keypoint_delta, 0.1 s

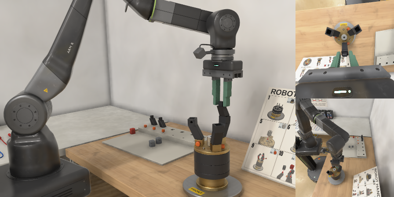R 208 205 949, -2 100 -2, -61 0 79, 26. Base. Camera 466, -1 19 98, 100 4 0

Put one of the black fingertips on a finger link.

R500501501498499502503500495 B500500500
